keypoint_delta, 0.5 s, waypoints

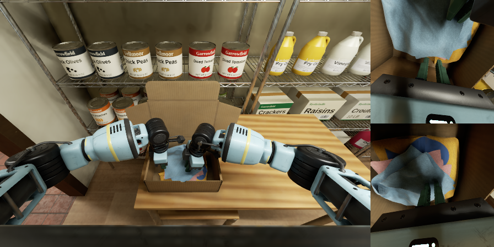R 11 579 320, -26 96 -5, 13 -2 -99, 11. L -95 564 330, 0 100 0, 11 0 -99, 19. Base. Head 0 44. Camera 1440, 0 69 72, 100 0 0

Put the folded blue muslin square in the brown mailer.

R500500500 L496502523484503516473494524 B500500500 E500500
